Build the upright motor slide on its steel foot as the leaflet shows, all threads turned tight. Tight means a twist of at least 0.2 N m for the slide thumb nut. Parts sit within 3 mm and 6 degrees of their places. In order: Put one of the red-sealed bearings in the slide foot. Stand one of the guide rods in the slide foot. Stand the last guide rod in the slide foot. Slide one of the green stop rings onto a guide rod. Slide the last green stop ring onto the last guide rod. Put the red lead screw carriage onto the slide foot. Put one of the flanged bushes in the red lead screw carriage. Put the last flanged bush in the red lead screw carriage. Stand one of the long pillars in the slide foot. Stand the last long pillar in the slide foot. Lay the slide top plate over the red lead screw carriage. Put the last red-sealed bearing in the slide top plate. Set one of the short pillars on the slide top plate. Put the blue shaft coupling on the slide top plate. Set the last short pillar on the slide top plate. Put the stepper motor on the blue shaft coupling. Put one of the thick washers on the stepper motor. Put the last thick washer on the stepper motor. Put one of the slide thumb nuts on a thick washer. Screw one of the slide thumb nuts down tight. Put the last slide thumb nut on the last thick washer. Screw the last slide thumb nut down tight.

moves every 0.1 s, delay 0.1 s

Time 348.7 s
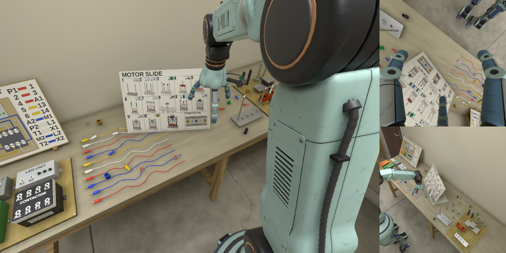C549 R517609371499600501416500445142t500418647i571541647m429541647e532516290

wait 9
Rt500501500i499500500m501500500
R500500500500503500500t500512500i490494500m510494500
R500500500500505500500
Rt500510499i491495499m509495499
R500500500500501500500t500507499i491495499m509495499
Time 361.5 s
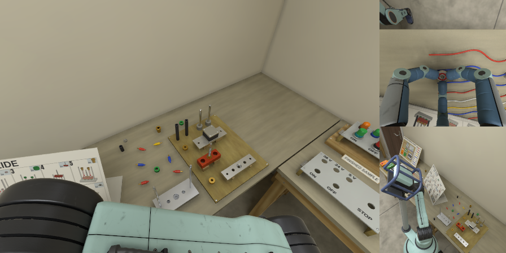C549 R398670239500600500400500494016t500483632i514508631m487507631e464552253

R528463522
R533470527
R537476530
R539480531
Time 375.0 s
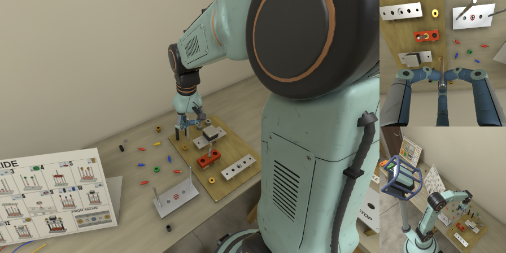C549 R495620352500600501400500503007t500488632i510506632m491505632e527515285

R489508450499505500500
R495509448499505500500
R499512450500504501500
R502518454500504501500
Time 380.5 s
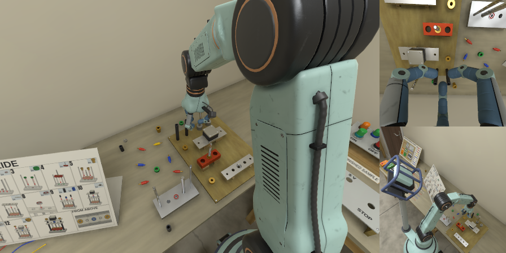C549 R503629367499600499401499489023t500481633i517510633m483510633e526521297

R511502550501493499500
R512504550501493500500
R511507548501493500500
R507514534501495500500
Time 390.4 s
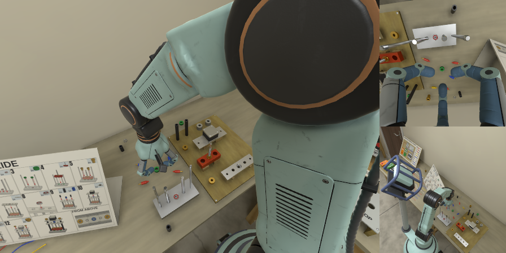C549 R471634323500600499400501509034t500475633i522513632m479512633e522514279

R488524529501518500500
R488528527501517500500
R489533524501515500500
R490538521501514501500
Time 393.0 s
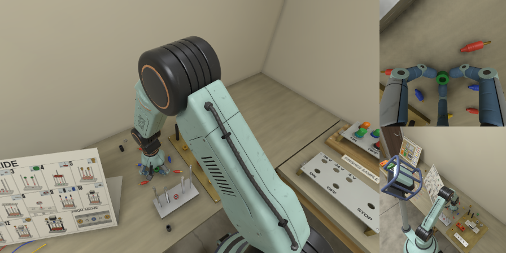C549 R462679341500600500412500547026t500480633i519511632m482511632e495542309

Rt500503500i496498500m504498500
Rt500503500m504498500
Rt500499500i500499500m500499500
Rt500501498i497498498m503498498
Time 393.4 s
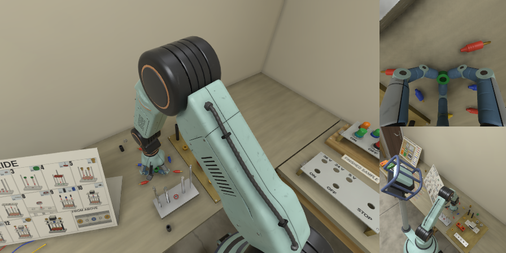C549 R462678341500600500412500547021t500482633i516510633m485509633e495542309

Rt500504497i493496496m506496496
Rt500506496i491496494m508495494
R500499500t500505497i492496495m508496495
R500494500
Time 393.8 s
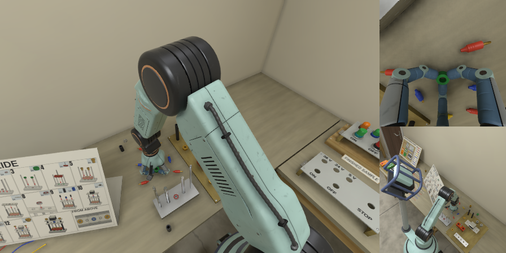C549 R462679341500600500412500547018t500482631i515509631m485508631e495542309

R500486500i493496496m507496496
R500475499
R501465498500499500500
R503456494500497500500
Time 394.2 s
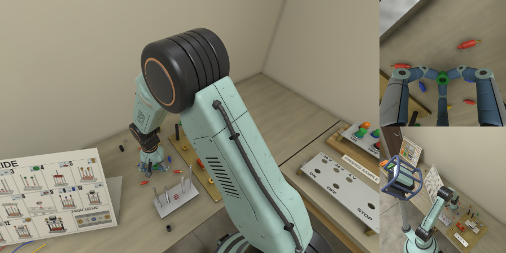C549 R462671340500600500412500547018t500482631i515508631m485508631e497538306

R505452489500494500500
R508453483500489500500
R510455477499486499500
R512460473499484499500
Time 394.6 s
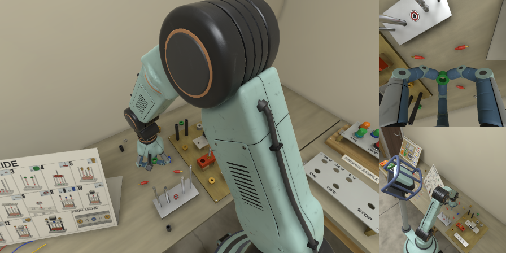C549 R465650335500600501407499536018t500482631i515508631m485508631e507526295

R513466471499483500500
R513469471499482500500
R513471471500481500500
R513474470500481499500
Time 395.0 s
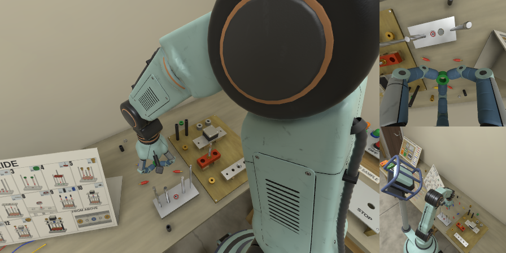C549 R471635322499600500401499510018t500482631i515508631m485508631e519516281

R513478470499482499500
R512493472499483500500
R511510475499485500500
R507523484499490499500
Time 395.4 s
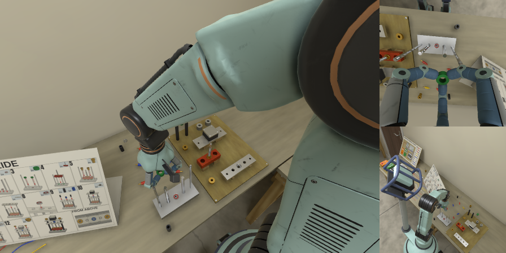C549 R476629309499600501401500483018t500482631i515508631m485508631e530511270

R503527493
R501519498500499500500
hold
hold
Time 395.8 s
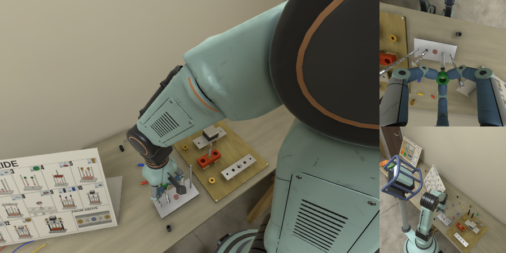C549 R478638306500600500403500477018t500482631i515508631m485508631e527512272

hold
hold
R500508500
R500514499
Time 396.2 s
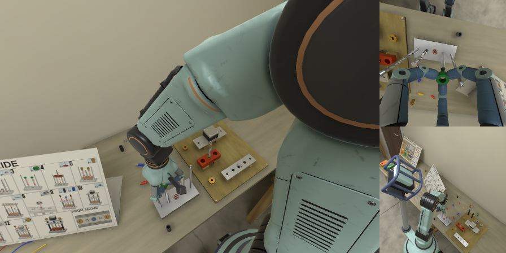C549 R478638306500600500403500477018t500482631i515508631m485508631e527512272

R500514499
R500511500
R500508500
R500507500
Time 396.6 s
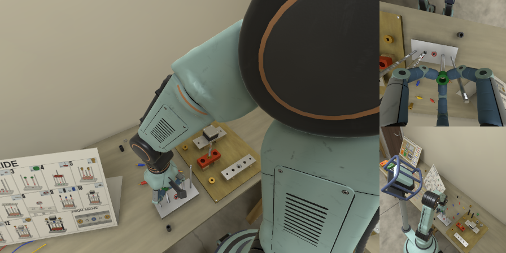C549 R478644306500600500403500477018t500482631i515508631m485508631e523513275

hold
hold
hold
R500508500
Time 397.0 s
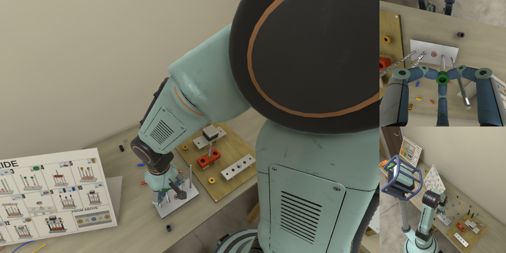C549 R478645306500600500403500477018t500482631i515508631m485508631e522514276

R500516500
R500517500
R500513500
R500507500
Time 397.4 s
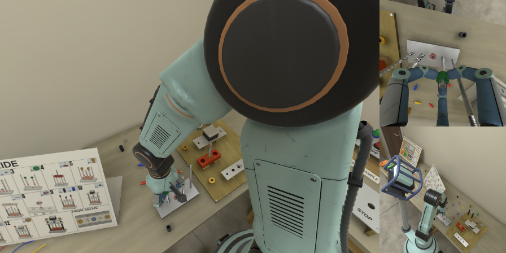C549 R478651306500600500403500477018t500482631i515508631m485508631e518515279

hold
R500500500
hold
Rt500503499i495497497m506497497
Rt500501500i498499499m502499499
Rt500499500i501501500m499500500
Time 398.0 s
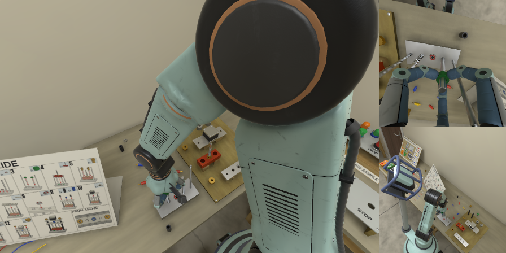C549 R478652306500600500403500477019t500482631i515508631m485508631e517516280

Rt500497499i503502500m497502500
Rt500495500i504502500m496502500
Rt500494500i505503500m494504500
Rt500496501i504502501m496503501
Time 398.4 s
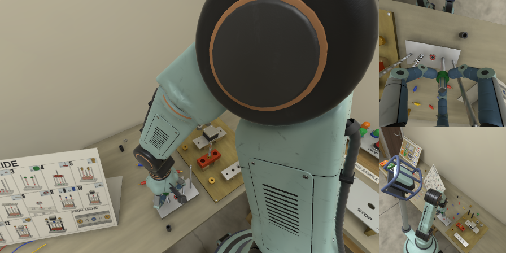C549 R478652306500600500403500477025t500479631i518510631m483510632e517516280

hold
R500499500i501501501
R500494500
R500487500
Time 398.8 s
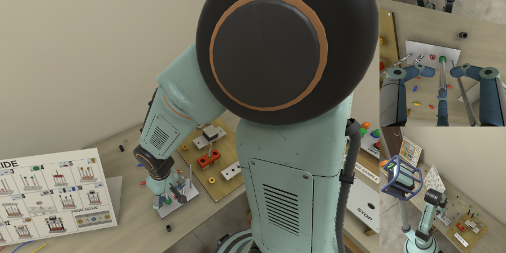C549 R478652306500600500403500477033t500475632i522512632m479512632e517516280

R500476500
R500467502500501500500
R501461509500505500500
R502459518499510500500
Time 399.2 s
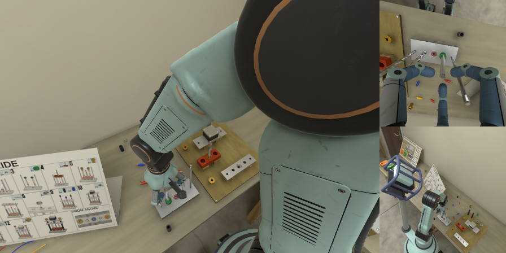C549 R478642306500600501403500477034t500475632i522512633m479512633e524513275

R503468530499517500500
R503483539500523499500
R503497544500526499500
R503506544500526500500
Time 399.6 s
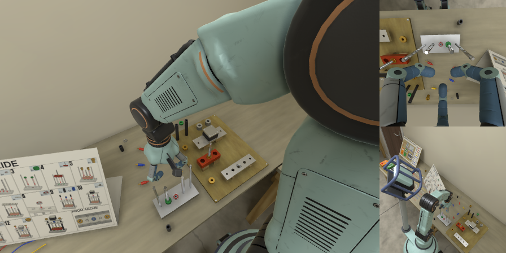C549 R479629318500600500400500501034t500475632i522512633m479512633e529512273

R504510543501526500500
R505510543501526499500
R504510543501525499500
R504511543501525500500
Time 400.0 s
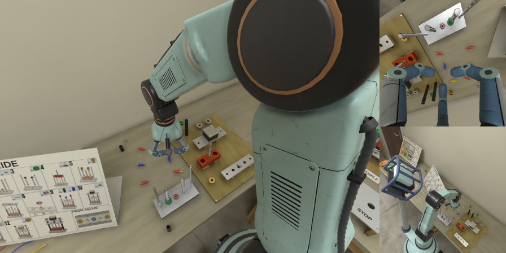C549 R481632338500600499409500540034t500475632i522512633m479512633e522516284

R504511544501526500500
R504511544501526500500
R504511544501526500500
R504511543501525500500
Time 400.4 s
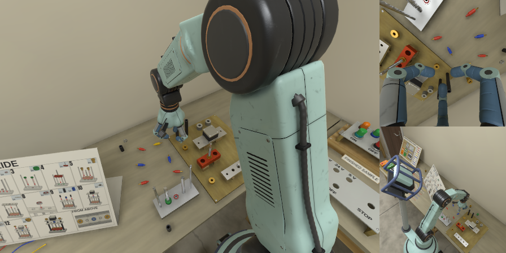C549 R482637357500600499431501572034t500475632i522512633m479512633e518523297

R504511543501526500500
R503511543501526500500
R504510543501525499500
R504511544501525499500
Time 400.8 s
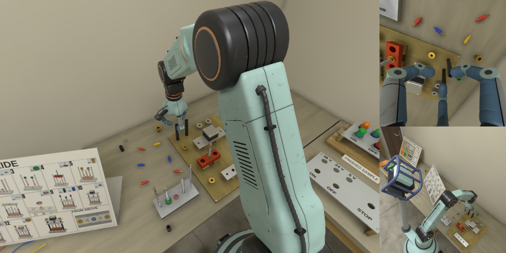C549 R484641376500600499464501593034t500475632i522512633m479512633e515532310

R504512544501526500500
R504513543501526500500
R503518541501524500500
R503525537501522500500
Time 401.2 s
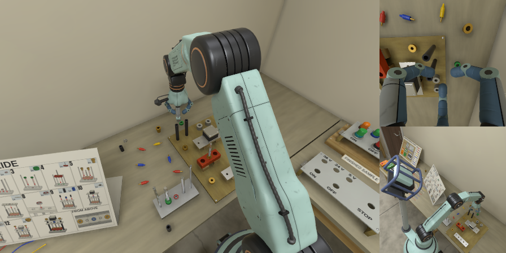C549 R486646395500600499502501600034t500475632i522512633m479512633e514545323

R503532529501517500500
R502536521502512500500
R501536512501507500500
R500531506501503500500
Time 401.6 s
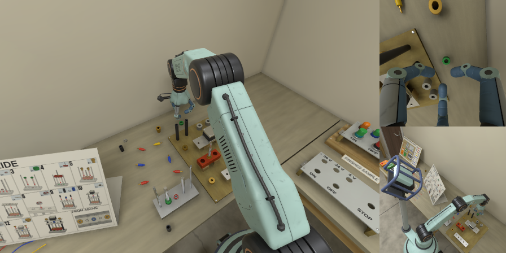C549 R487660408500600499529501596034t500475632i522512633m479512633e513561334

R500519502
R500507500
hold
hold
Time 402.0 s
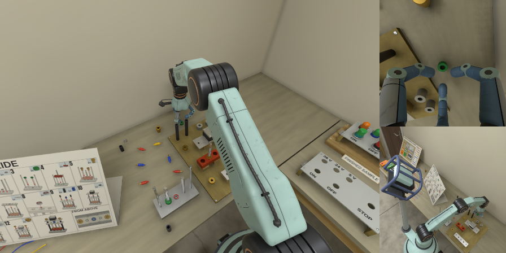C549 R487668410500600500532500595034t500475632i522512633m479512633e512567337

R499507500
R499515499
R499519499
R499519500
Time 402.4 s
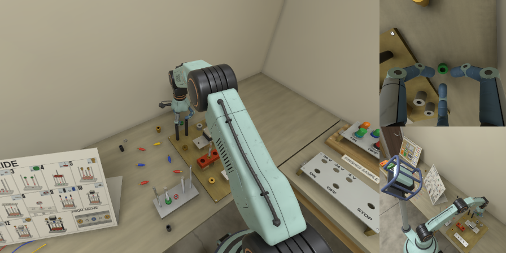C549 R486672410500600500532500595034t500475632i522512633m479512633e512569337

R499515500
R500511500
R500505500
hold
